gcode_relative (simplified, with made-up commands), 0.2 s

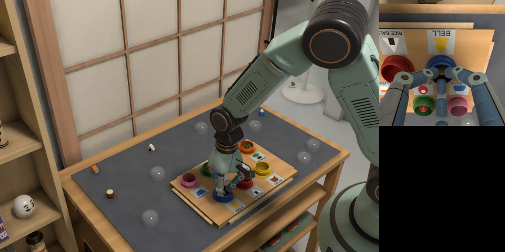R 138 -361 59, 1 0 -100, 87 -48 1, 13, tips 0 -14 146, 12 6 146, -13 7 146. Base. Camera 727 209 861, -51 -63 -58, -78 63 0

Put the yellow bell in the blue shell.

G91 G1 X-0.1 Y0.0 Z12.0 A0.0 B0.0 C0.0 S15.2
